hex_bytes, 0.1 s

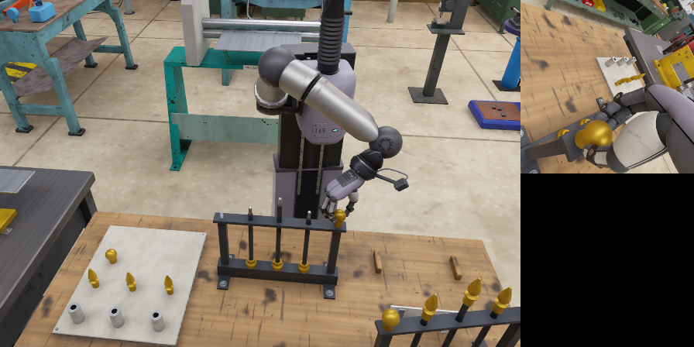R 183 674 707, 0 100 0, -95 0 -32, 24, tips 11 17 104, 20 54 105, 5 54 104, -8 36 47. Base. Camera 906, 0 61 79, 100 0 0

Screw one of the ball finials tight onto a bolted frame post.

7F87FE8027F7800A9CE2A800800800800800800800800800800800800800800800
